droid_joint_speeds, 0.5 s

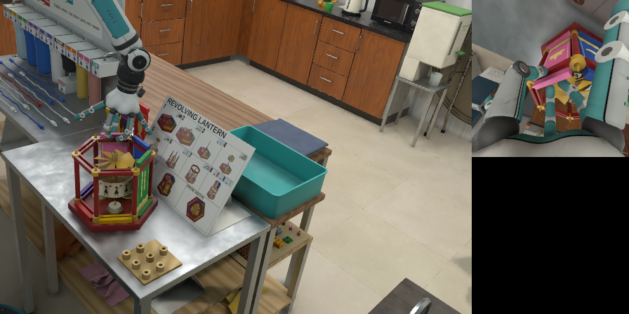R joints 18 43 105 5 44 102, 508 -129 1012, -18 12 -98, -56 -83 0, 28, tips 0 -22 146, 109 -35 133, 13 18 146, -13 17 147, -111 -36 131. Torso joints 883. Base. Camera -258 -1159 1715, 70 51 -50, 65 -75 14

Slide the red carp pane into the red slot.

[0.00, -0.05, 0.02, 0.00, 0.04, 0.00, 0.85, 0.000, 0.007, 0.001, 0.002, 0.000, -0.004, -0.005, -0.006, -0.001, 0.004, -0.004, 0.000, 0.000, 0.000, 0.000, 0.000, 0.000, 0.000, 0.000]
